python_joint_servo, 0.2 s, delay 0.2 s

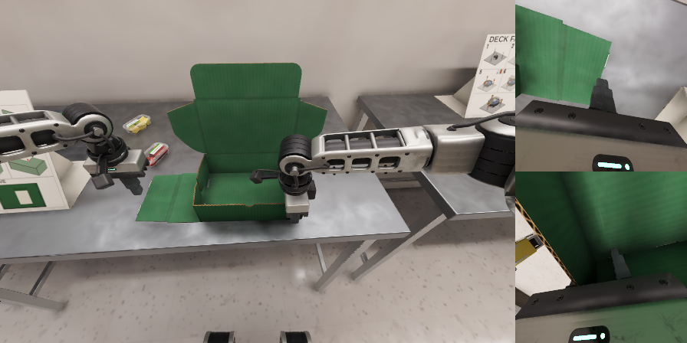R joints 78 27 -102 104 -107 82 -10, 389 -95 15, 2 -12 -99, 100 0 2, 35. L joints 84 61 -101 99 -96 75 -136, 436 320 50, 0 1 -100, -8 100 1, 0. Torso joints 424. Base. Head 0 48. Camera 117 0 476, 67 0 -74, 0 -100 0
right.servo_j([1.358, 0.473, -1.777, 1.808, -1.873, 1.439, -0.174])
right.gripper.move(0.035)
left.servo_j([1.461, 1.073, -1.757, 1.730, -1.683, 1.308, -2.382])
left.gripper.move(0.000)
torso.move(0.424)
base.move(0.000, 0.000, 0.000)
head.move(-0.001, 0.839)

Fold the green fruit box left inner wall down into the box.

right.servo_j([1.341, 0.463, -1.786, 1.776, -1.868, 1.427, -0.191])
right.gripper.move(0.036)
left.servo_j([1.415, 1.104, -1.771, 1.674, -1.699, 1.262, -2.417])
